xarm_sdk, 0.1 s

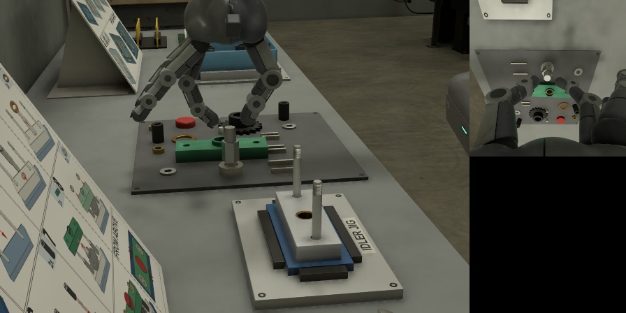R 496 97 961, 0 0 -100, 98 18 0, 30, tips 0 -29 175, 30 124 157, 0 25 177, -30 123 158. Camera 372 994 1231, 12 -93 -35, -99 -12 -2
arm.set_servo_cartesian([496.2, 97.2, 960.7, 179.9, 0.1, 100.2])
arm.set_gripper_position(167)
arm.move_thumb(0.0, -28.6, 175.3)
arm.move_index(30.3, 124.2, 157.0)
arm.move_middle(0.0, 24.7, 177.3)
arm.move_ring(-30.3, 123.1, 157.8)

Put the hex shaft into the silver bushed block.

arm.set_servo_cartesian([496.3, 97.1, 949.1, 179.9, 0.1, 100.2])
arm.set_gripper_position(187)
arm.move_thumb(0.0, -29.9, 175.8)
arm.move_index(30.3, 124.5, 156.6)
arm.move_middle(0.0, 27.5, 177.8)
arm.move_ring(-30.3, 124.0, 156.8)
